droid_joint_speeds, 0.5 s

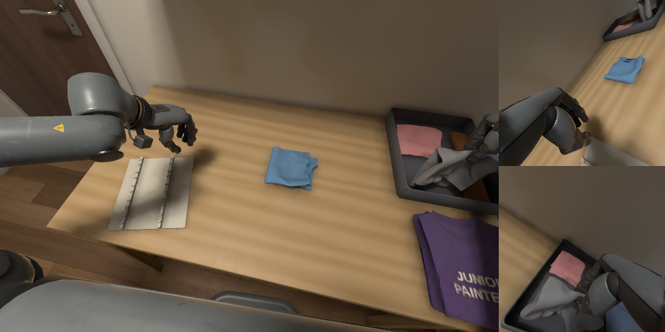R joints 6 39 16 116 32 -90 16, 526 -459 161, 0 -1 -100, 97 -22 0, 0, tips 14 31 124, 23 46 124, 6 49 126, -13 48 121. L joints 41 105 -59 143 59 -34 40, 465 226 146, 1 0 -100, -86 50 -1, 18, tips 17 -30 123, 25 -63 124, 6 -64 124, -14 -64 121. Torso joints 596. Base. Head 8 55. Camera 122 10 580, 57 8 -82, 14 -99 0

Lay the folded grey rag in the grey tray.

[-0.09, -0.03, 0.02, 0.07, -0.02, 0.02, 0.00, 1.00, 0.000, 0.000, 0.000, 0.000, 0.000, 0.000, 0.000, 0.000, 0.000, 0.000, 0.000, 0.000, 0.00, 0.00, 0.00, 0.00, 0.00, 0.00, 0.00, 0.82, 0.000, 0.000, 0.000, 0.000, 0.000, 0.000, 0.000, 0.000, 0.000, 0.000, 0.000, 0.000, 0.000, 0.000, 0.000, 0.000, 0.00, 0.00]
